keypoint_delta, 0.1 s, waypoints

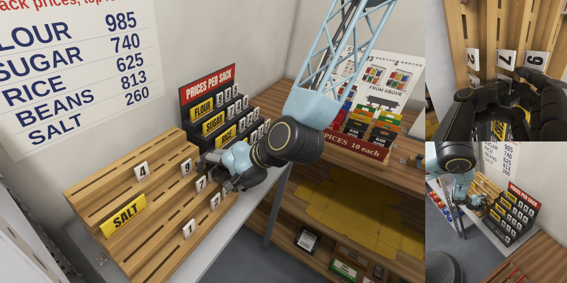R 19 477 457, -51 77 39, -60 -64 48, 3, tips 0 9 162, 30 51 178, 0 36 178, -30 -25 119. Camera 1364, 0 61 80, 100 -1 0

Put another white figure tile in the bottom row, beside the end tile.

R500500499498497503504502499t500501500i500500500m500496500r500500500
